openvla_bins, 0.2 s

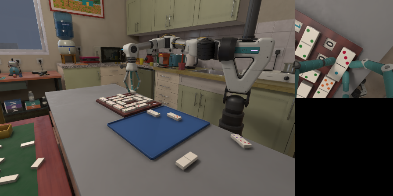R -113 -56 1107, -2 95 30, 73 -19 65, 27, tips 0 -26 199, 12 12 197, -12 12 197. Base. Camera 330, 2 -95 -30

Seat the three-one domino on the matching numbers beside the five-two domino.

128 134 130 128 128 128 17 128 128 128 128 128 128 128 128 128 128 128 128
